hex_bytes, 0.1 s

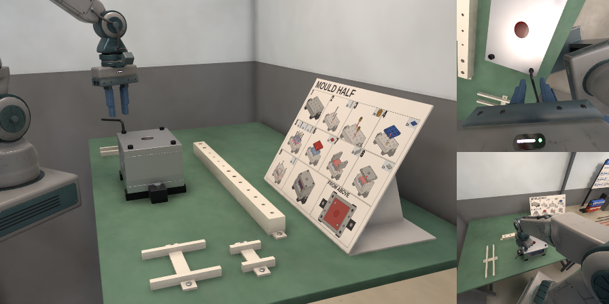R -302 224 1157, 0 100 0, -72 0 -69, 28. Base. Camera 1263, -1 29 96, 100 3 0

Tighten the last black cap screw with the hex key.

800800800800800800BED800800800
